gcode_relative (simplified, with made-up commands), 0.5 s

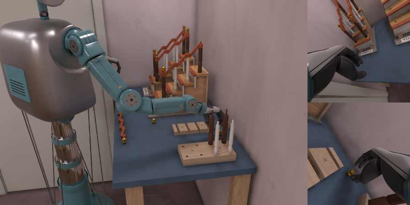R 434 -666 930, 19 -28 -94, 87 -40 29, 32, tips 15 23 124, 24 70 125, 6 71 125. L 462 61 1061, 6 -2 -100, -96 26 -6, 25, tips 15 -27 124, 24 -66 125, 6 -67 125. Base. Camera -644 -1141 1597, 71 57 -42, 61 -79 -4

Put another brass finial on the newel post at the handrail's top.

T1 G91 G1 X1.6 Y-2.3 Z-8.1 A0.0 B0.0 C0.0 S32.2
T2 G91 G1 X0.0 Y0.0 Z0.0 A0.0 B0.0 C0.0 S25.0
